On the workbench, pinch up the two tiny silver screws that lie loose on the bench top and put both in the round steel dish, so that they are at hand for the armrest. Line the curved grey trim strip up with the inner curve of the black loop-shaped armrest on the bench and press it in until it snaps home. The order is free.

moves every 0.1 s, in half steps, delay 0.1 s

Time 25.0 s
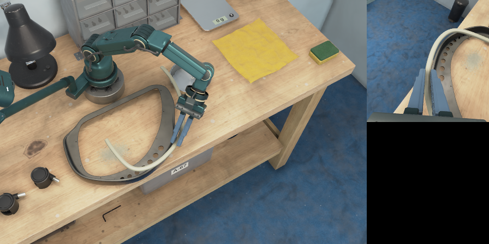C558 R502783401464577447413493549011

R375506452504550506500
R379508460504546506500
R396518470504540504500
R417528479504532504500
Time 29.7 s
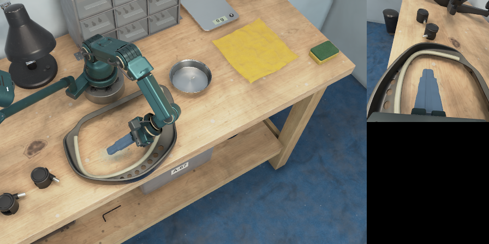C558 R453787398421558481465483592000

R414476533488532539500
R416476533489530541500
R418476533489530541500
R426484531489526543500
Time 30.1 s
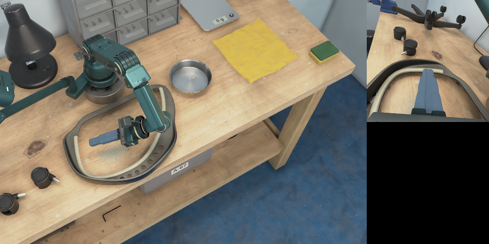C558 R439783403408538493485484598000

R436494528489524543500
R449512523491516541500
R463526518492510539500
R477538513496506530500
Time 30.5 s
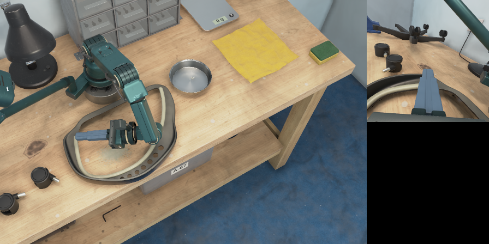C558 R429782408401516503501488599000

R487542509498502524500
R494540504
R496532502
R498522502
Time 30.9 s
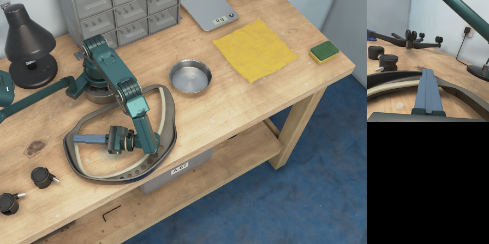C558 R426789409400503504504489599000

R498516502
hold
R500508500
hold
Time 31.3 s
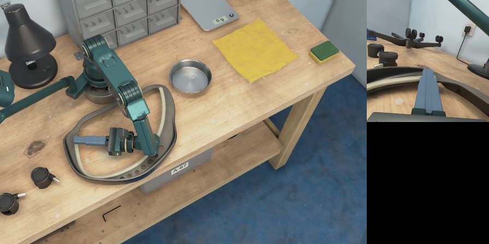C558 R426791409400502504504490599000

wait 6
R498508502
hold
hold
R498508502
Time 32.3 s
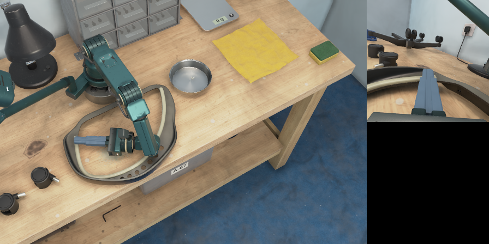C558 R426791409400502504504490599000

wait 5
R498510502502500496500
R498512504502500494500
hold
hold
hold
